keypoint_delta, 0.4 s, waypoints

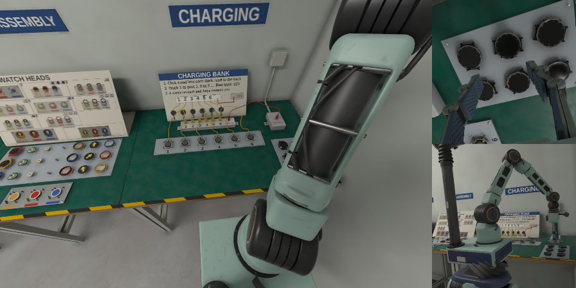R 389 571 424, 1 100 5, 8 5 -100, 74. Base. Camera 651, 0 79 61, 100 0 0

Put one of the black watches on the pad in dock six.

R536515494509504488486495488 B500500500
